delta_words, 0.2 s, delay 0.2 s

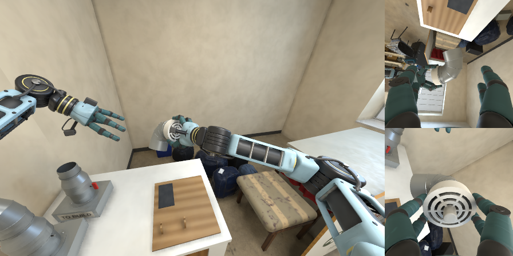R -67 263 457, -61 29 74, 22 -83 51, 76, tips 19 -45 130, 19 48 132, -19 47 132, -19 -45 132. L -272 224 418, 70 65 29, -46 11 88, 112, tips 19 66 131, 19 -66 131, -19 -66 131, -19 66 131. Base. Head -16 28. Camera 743, 0 48 88, 100 0 0

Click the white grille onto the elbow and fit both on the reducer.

R right 1 up 1 tipaway 0 close 15t499549485i501428463m501429463r501569464 L right 1t500500500i500499500m500500500r500500500 B498492527
